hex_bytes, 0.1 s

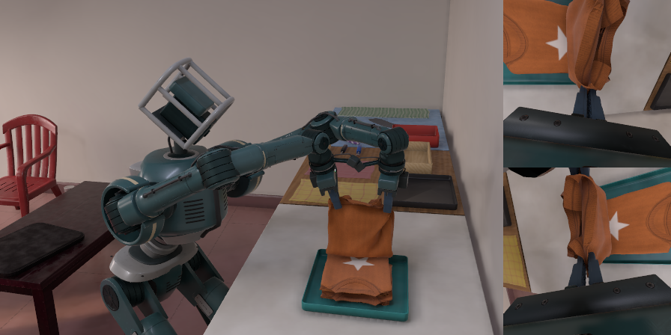R 219 583 1455, 33 92 21, -11 26 -96, 7. L 352 586 1419, 3 97 25, 35 -24 90, 4. Base. Camera 781, -1 31 95, 100 3 0

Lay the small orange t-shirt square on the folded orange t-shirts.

7F38538188187FD805F437F47B081B7EA7FA809FFF800800800
